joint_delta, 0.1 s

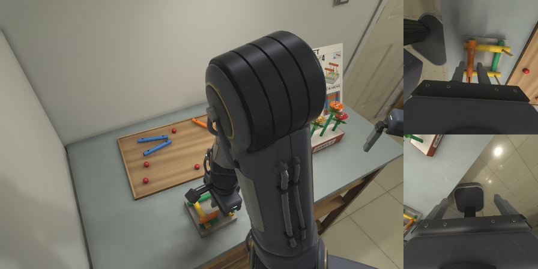R joints -39 30 -16 94 -11 66 30, 442 -58 1049, 0 0 -100, 0 -100 0, 110. L joints -3 4 -43 141 -31 27 121, 219 350 904, -1 1 -100, 73 69 0, 29. Torso joints 539. Base. Camera -128 320 1557, 67 17 -72, 28 -96 4

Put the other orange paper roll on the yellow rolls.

L464424522461496619511500 B500500500
